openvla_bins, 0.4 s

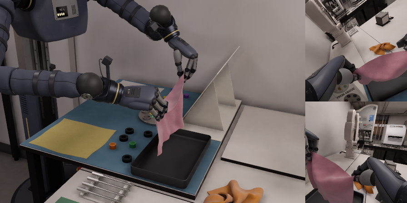R 23 20 1014, 53 50 68, 84 -22 -49, 0, tips 13 44 125, 22 52 126, 4 51 126, -13 47 122, -28 49 109. L 103 -81 1171, -6 94 33, -92 -18 35, 0, tips 16 -42 126, 23 -53 126, 4 -49 127, -13 -47 121, -27 -49 110. Base. Camera 670, 2 -91 -41

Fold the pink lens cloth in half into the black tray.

155 149 126 126 129 129 0 128 128 128 128 128 128 128 128 128 128 128 128 128 128 128 155 145 124 131 129 127 0 128 128 128 128 128 128 128 128 128 128 128 128 128 128 128 128 128 128
